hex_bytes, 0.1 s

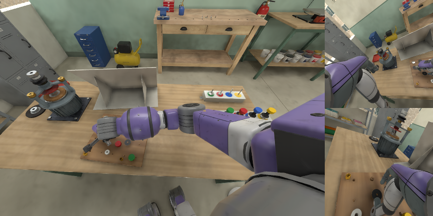R -292 528 204, -11 99 -12, -74 0 68, 26, tips 16 19 107, 17 75 108, 6 44 74, -10 40 66. L -456 138 8, 0 100 0, 41 0 -91, 96, tips 15 12 123, 21 -106 124, 4 -106 125, -12 -107 122. Base. Head -24 53. Camera 567, 0 80 60, 100 0 0

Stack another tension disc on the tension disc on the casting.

7FC7F384A800800800BB9800800800800800800800800800800800800800800800800800800000800800800800800800800800800800800800800800800800800
